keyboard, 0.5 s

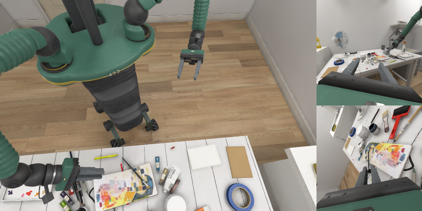R -213 714 44, 77 63 6, -43 59 -68, 14. L 158 616 465, -27 10 -96, -93 25 29, 67. Base. Camera 1590, 3 89 45, 100 -3 0

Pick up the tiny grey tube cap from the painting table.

R> d46 r16 w7 i16 e5 l13 x3 L> a48 f20 s101 i1 e11 j4 x12
